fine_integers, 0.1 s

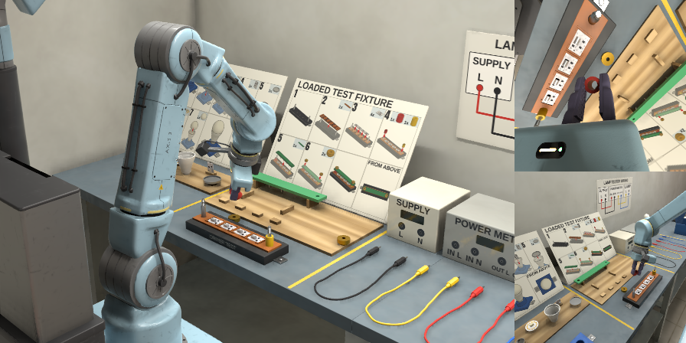R 431 123 107, 2 35 -93, 64 71 28, 19. Camera -598 -945 736, 67 65 -37, 69 -72 -1
43052,12331,10651,-10258,-28054,-5223,1949

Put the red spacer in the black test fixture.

41916,14781,11457,-13843,-24370,-6848,1373
